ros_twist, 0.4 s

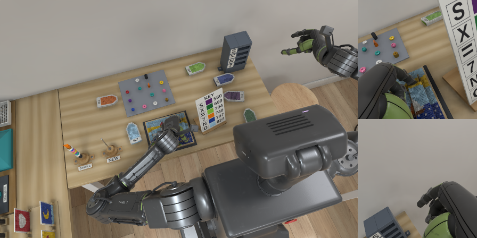R 449 -300 333, 58 49 -64, 65 -76 0, 47, tips 15 4 124, 15 89 126, 6 44 74, -10 40 66, -21 39 59. L 370 122 40, -1 -35 -94, -100 0 1, 54, tips 15 0 125, 15 -93 126, 6 -45 63, -10 -43 56, -22 -42 51. Base. Camera -48 221 1044, 42 -9 -90, -28 -96 -4

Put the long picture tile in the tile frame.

right_twist: {linear: {x: 0.000, y: 0.000, z: 0.000}, angular: {x: 0.00, y: 0.00, z: 0.00}}
right_gripper: {position: 0.047}
right_thumb: {thumb_x: 0.000, thumb_y: 0.000, thumb_z: 0.000}
right_index: {index_x: 0.000, index_y: 0.000, index_z: 0.000}
right_middle: {middle_x: 0.000, middle_y: 0.000, middle_z: 0.000}
right_ring: {ring_x: 0.000, ring_y: 0.000, ring_z: 0.000}
right_little: {little_x: 0.000, little_y: 0.000, little_z: 0.000}
left_twist: {linear: {x: 0.004, y: 0.004, z: -0.005}, angular: {x: 0.00, y: 0.00, z: 0.00}}
left_gripper: {position: 0.039}
left_thumb: {thumb_x: 0.000, thumb_y: 0.000, thumb_z: 0.000}
left_index: {index_x: 0.000, index_y: 0.000, index_z: 0.000}
left_middle: {middle_x: 0.000, middle_y: 0.000, middle_z: 0.000}
left_ring: {ring_x: 0.000, ring_y: 0.000, ring_z: 0.000}
left_little: {little_x: 0.000, little_y: 0.000, little_z: 0.000}
cmd_vel: {linear: {x: 0.000, y: 0.000}, angular: {z: 0.000}}
